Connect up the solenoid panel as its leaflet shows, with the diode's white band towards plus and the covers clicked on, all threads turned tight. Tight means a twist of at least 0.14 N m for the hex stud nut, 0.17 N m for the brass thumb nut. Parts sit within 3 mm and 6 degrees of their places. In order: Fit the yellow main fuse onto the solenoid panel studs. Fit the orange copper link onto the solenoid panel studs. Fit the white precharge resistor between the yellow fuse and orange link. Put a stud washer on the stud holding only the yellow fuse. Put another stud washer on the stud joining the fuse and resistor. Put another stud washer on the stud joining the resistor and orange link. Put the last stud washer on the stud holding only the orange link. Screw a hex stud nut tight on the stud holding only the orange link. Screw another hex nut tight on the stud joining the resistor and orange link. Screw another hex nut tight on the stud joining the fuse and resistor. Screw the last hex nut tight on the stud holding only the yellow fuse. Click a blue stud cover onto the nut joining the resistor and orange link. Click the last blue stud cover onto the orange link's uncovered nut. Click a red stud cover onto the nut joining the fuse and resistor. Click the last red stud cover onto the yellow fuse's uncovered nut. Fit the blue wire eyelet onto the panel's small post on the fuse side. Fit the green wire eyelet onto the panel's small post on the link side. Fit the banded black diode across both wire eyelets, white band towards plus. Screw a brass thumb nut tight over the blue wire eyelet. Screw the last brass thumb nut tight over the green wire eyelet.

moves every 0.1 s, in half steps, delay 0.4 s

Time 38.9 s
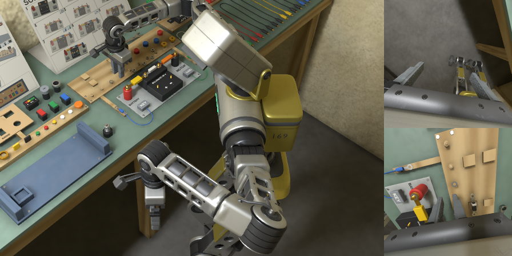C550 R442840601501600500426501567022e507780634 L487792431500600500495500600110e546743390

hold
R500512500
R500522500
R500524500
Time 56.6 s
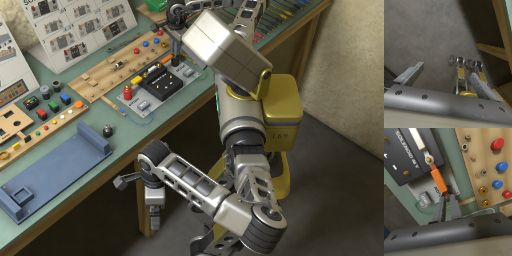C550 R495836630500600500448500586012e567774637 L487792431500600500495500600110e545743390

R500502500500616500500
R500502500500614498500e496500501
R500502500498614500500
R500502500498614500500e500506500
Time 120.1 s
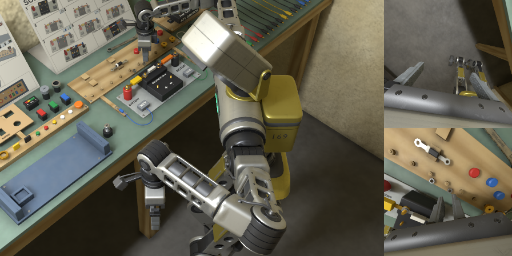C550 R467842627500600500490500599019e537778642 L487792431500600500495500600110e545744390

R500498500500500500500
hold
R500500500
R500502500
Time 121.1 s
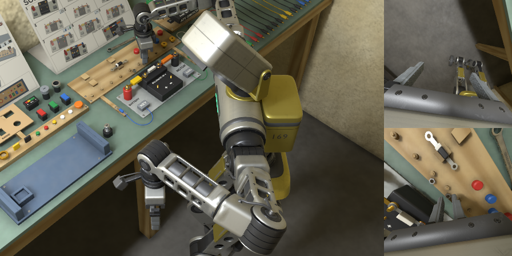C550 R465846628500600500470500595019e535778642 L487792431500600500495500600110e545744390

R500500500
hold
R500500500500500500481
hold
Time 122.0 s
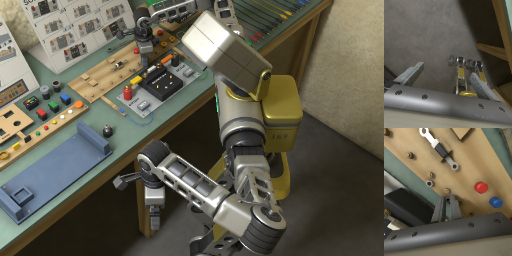C550 R466850628500600500471500596012e535778642 L487792431500600500495500600110e545744390

R502460488500458500500
R503464477500422500500
R504470473500404500500
R504474471500398500500
R501476469500398500500
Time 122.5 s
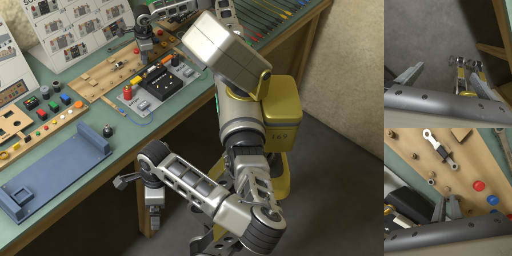C550 R466846628500600500469500595012e535778642 L487792431500600500495500600110e545744390

R501476469500398500500
R504476471500398500500
R504478471500396500500
R504484471500396500500
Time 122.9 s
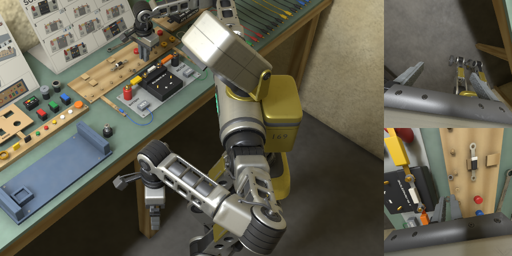C550 R466838622499600500417500555012e536777642 L487792431500600500495500600110e545744390

R504488471500398500500
R504494471500398500500
R504498471500398500500
R502500471500398500500
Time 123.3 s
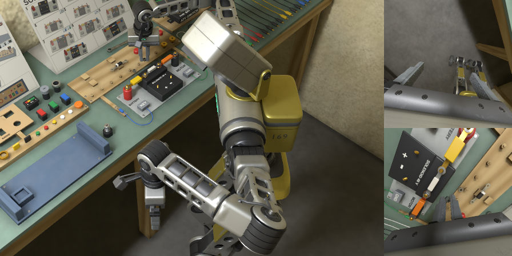C550 R467833616500600500402500480012e534777642 L487792431500600500495500600110e545744390

R502500471500398500500
R504500471500398500500
R504500471500402502500
R503500477500422502500
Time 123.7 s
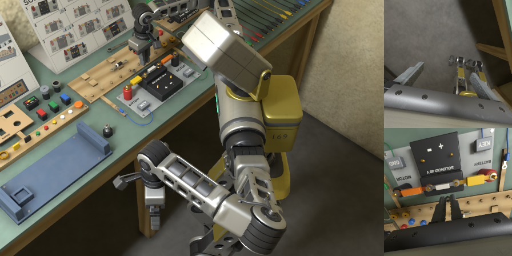C550 R468832609500600500444500417012e532777642 L487792431500600500495500600110e545744390

R502500486500446500500e492496499
R501500492500472500500e494494499
R500502498500490500500e498498500
R500502500e500500500
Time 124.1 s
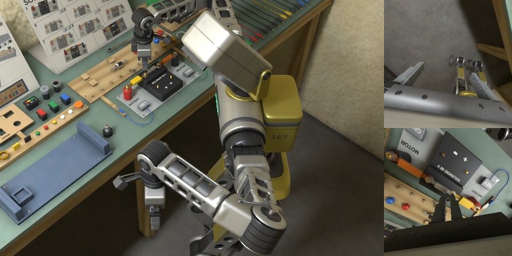C550 R468832603500600500517500401012e530777641 L487792431500600500495500600110e545744390

Re500500500
hold
hold
R500508500
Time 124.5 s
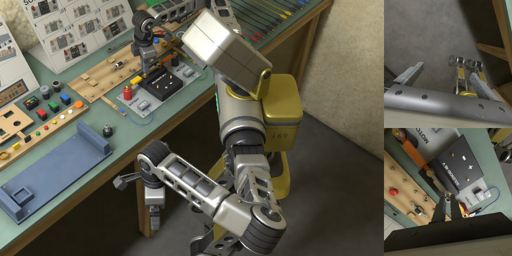C550 R468832601500600500542500409012e528777641 L487792431500600500495500600110e545743390

R500516500
R500520500
R498518500
R500510500
hold
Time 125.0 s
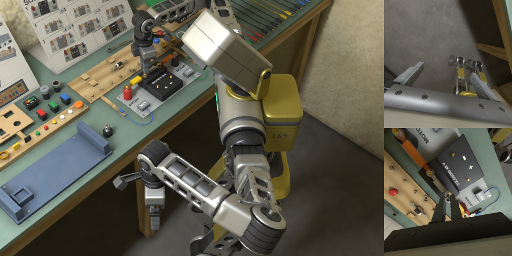C550 R468832601500600500542500409012e528777641 L487792431500600500495500600110e545743390

hold
R500502500500546500500
R500502500500592500500
R500502500500608500500
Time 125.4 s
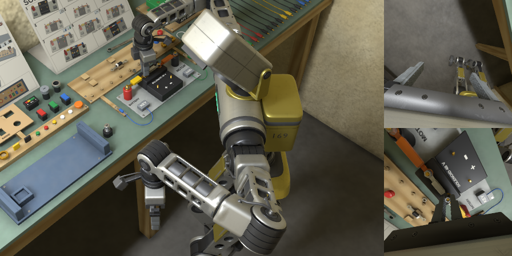C550 R468836601500600500542500409012e528777641 L487792431500600500495500600110e545743390

R500502500500612500500
R500502500498612500500
R500502500498610500500
R500502500500612500500
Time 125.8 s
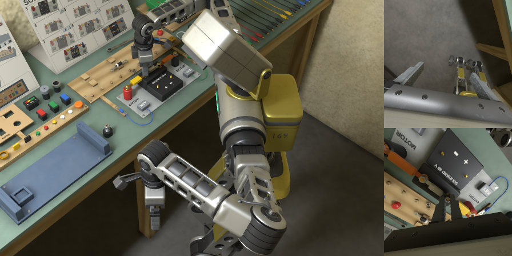C550 R468836601500600500509500400012e528777641 L487792431500600500495500600110e545743390

R500502500500612500500
R500502500498610500500
R500502500498610500500
R500502500498610500500
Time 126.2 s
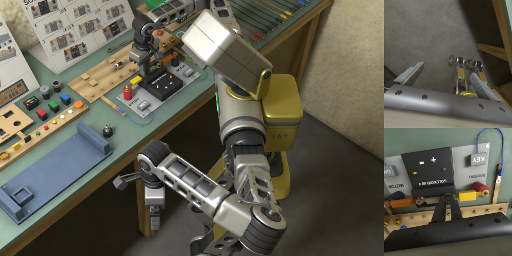C550 R468836601500600500433500426012e528777641 L487792431500600500495500600110e545743390

R500502500500610500500
R500502500500612500500
R500502500498610500500
R500502500498610500500
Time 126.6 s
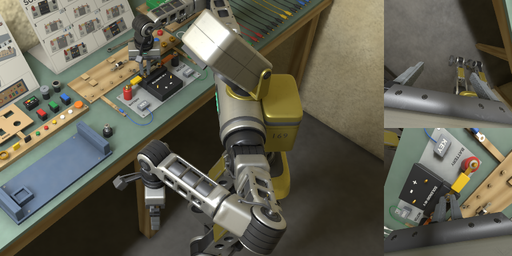C550 R468836601500600500400500500012e528777641 L487792431500600500495500600110e545743390

R500502500500610498500
R500502500500610498500
R500502500500610500500
R500502500500610500500
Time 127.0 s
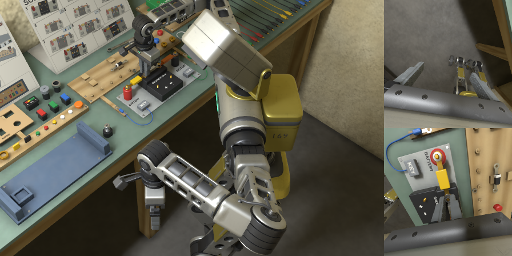C550 R468836601500600500433500574012e528777641 L487792431500600500495500600110e545743390

R500502500500604500500
R500500500500566500500
hold
hold
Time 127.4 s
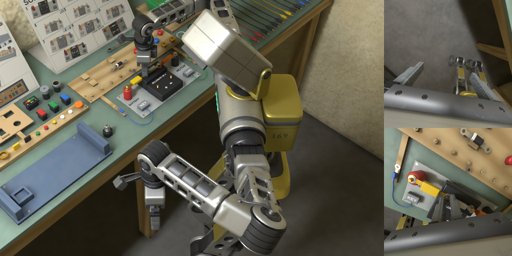C550 R468836601500600500510500600012e528778641 L487792431500600500495500600110e545743390

R500500500500500500500
hold
R500500500500500500510
R500500500500500500503
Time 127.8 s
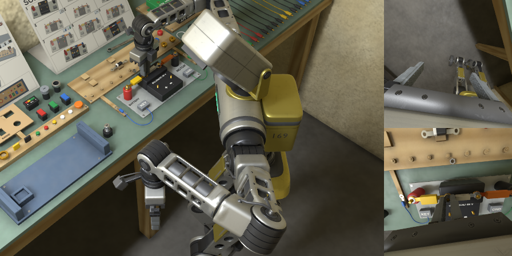C550 R468836601500600500556500583012e528778641 L487792431500600500495500600110e545743390

hold
R502494502
R500488502500492500500
R500486502500454500500
R500486502500412500500
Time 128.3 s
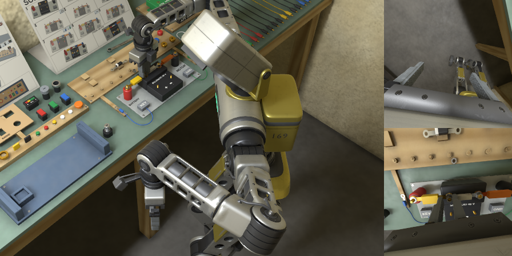C550 R468836600500600500557500582016e528778641 L486792431500600500495500600110e545743390

R496486503502392502500
R496498503502386502500
R498502500500386500500
R500500500500388500500
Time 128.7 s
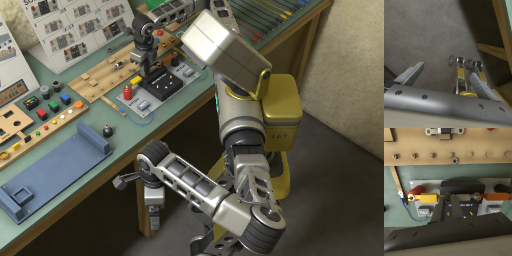C550 R469836600500600499544501590015e528778641 L486792431500600500495500600110e545743390

R500500500500390500500
R500500500500390500500
R500500500500388500500
R500500500500388500500
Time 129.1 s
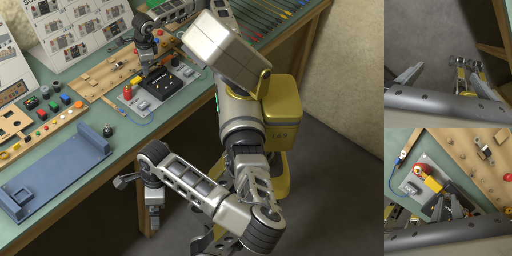C550 R468834601500600500464500593015e528778641 L486792431500600500495500600110e545743390

R500500500500390500500
R500500500500390500500
R500500500500390500500
R500500500500390500500
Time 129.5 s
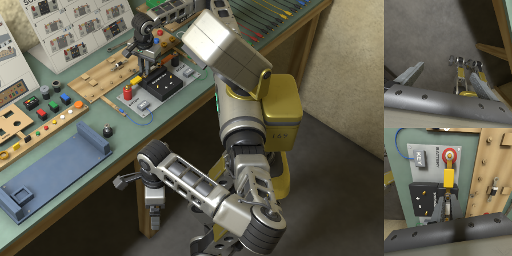C550 R468834601500600500406500535015e528778641 L487792431500600500495500600110e545743390

R500500500500390500500
R500500500500388500500
R500500500500388500500
R500500500500390500500
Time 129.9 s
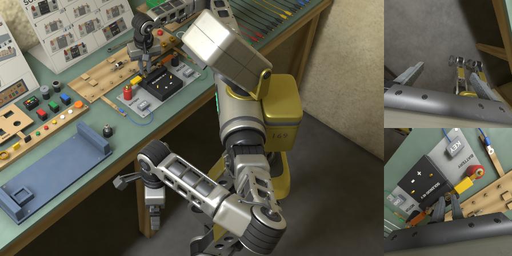C550 R468834601500600500411500454015e528778641 L487792431500600500495500600110e545743390

R500500500500390500500
R500500500500398500500
R500506500500436500500
R500512500500476500500
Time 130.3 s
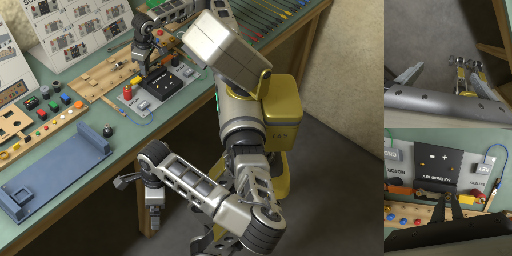C550 R468834601500600500475500403015e528778641 L487792431500600500495500600110e545743390

R500510500
hold
hold
R500500500500504500485
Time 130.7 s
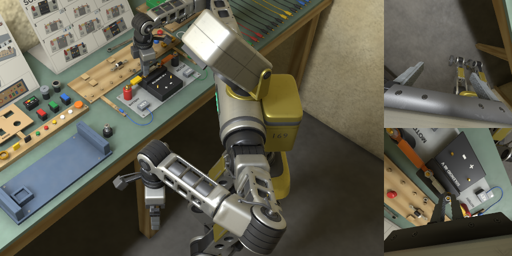C550 R468835601500600500542500409015e528778641 L487792431500600500495500600110e545743390

R500500500500516500500
R500500500500554500500
R500500500500592500500
R500500500500610500500
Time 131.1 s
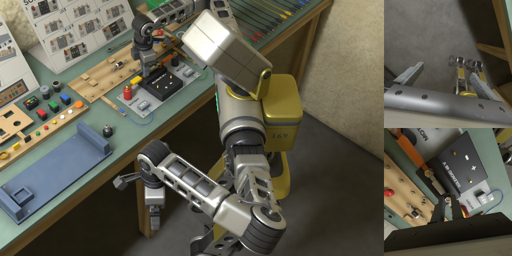C550 R468836601500600500544500410015e528778641 L487792431500600500495500600110e545743390

R500500500500614500500
R500500500500616500500
R500500500500616500500
R500500500500614500500
